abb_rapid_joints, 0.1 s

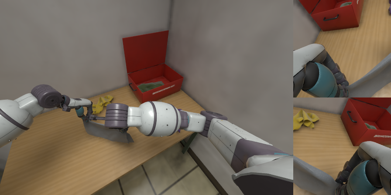R joints 54 25 -70 128 25 -115 101, 462 42 976, -11 13 -99, 91 -38 -15, 0, tips 21 44 154, 30 61 154, 5 60 154. L joints 54 61 -57 114 68 -65 12, 572 244 978, -18 5 -98, -79 59 18, 0, tips 22 -47 154, 29 -64 155, 7 -60 154. Torso joints 562. Base. Head -12 45. Camera 115 -17 1545, 69 -15 -71, -21 -98 0
T_ROB_R: MoveAbsJ [53.8,24.9,-70.3,128.0,24.8,-115.3,101.1], vmax, fine, tool0;
T_ROB_R: g_MoveTo 0.0;
T_ROB_R: Set_thumb [20.5,43.6,153.9];
T_ROB_R: Set_index [30.5,61.2,154.5];
T_ROB_R: Set_middle [5.2,60.3,154.1];
T_ROB_L: MoveAbsJ [54.5,61.5,-56.8,114.5,68.3,-64.8,11.9], vmax, fine, tool0;
T_ROB_L: g_MoveTo 0.0;
T_ROB_L: Set_thumb [21.6,-47.0,154.1];
T_ROB_L: Set_index [29.1,-63.8,155.2];
T_ROB_L: Set_middle [6.5,-59.8,154.0];
Set_torso [562.5];
Set_base [0.0,0.0,0.0];
Set_head [-12.1,45.0];

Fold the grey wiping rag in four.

T_ROB_R: MoveAbsJ [57.8,23.0,-74.7,126.4,30.0,-115.0,110.0], vmax, fine, tool0;
T_ROB_R: Set_thumb [24.8,76.4,140.8];
T_ROB_R: Set_index [28.2,41.5,145.5];
T_ROB_R: Set_middle [6.6,51.1,149.1];
T_ROB_L: MoveAbsJ [55.1,61.5,-57.0,111.5,72.7,-65.3,4.3], vmax, fine, tool0;
T_ROB_L: Set_thumb [25.4,-79.6,140.5];
T_ROB_L: Set_index [28.6,-41.5,145.2];
T_ROB_L: Set_middle [6.7,-51.2,149.6];
Set_torso [563.3];
Set_base [0.2,0.0,0.0];
